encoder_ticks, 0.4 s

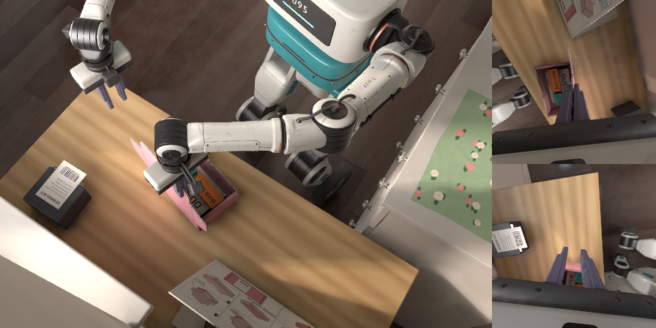R joints 100 29 -91 69 -84 97 -47, 565 -199 218, 0 0 -100, -100 5 0, 28. L joints 105 9 -102 50 -74 91 -53, 602 98 229, 3 0 -100, 100 -3 3, 2. Torso joints 330. Base. Camera 786 477 1338, -28 -27 -92, -73 68 2
3181,2381,1013,2837,1096,3148,1518,28,3240,2156,888,2614,1206,3083,1450,2,330,0,0,2048

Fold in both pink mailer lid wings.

3182,2378,1013,2831,1097,3150,1515,27,3308,2312,830,3026,1054,2885,1718,0,328,0,0,2048
